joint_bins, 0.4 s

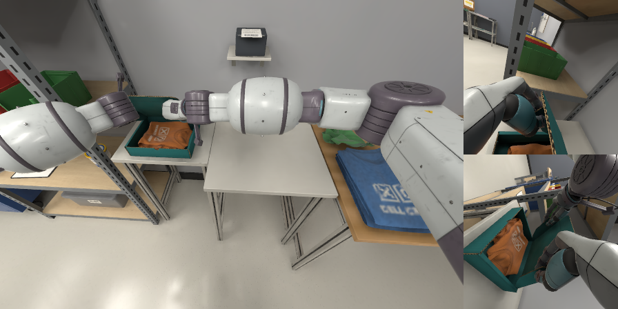R joints 110 21 -94 102 23 -47 13, 798 190 177, 77 -5 -64, 15 98 11, 0, tips 22 50 151, 30 67 153, 6 70 154. L joints 90 62 -71 110 18 -91 159, 816 439 178, 78 0 -62, 5 -100 7, 0, tips 23 -51 151, 31 -68 153, 6 -70 154. Torso joints 432. Base. Head 0 48. Camera 216 0 584, 67 0 -74, 0 -100 0

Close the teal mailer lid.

103 129 127 139 58 115 141 0 128 128 128 128 128 128 128 128 128 96 134 135 138 82 143 167 0 128 128 128 128 128 128 128 128 128 129 128 128 128 128 128
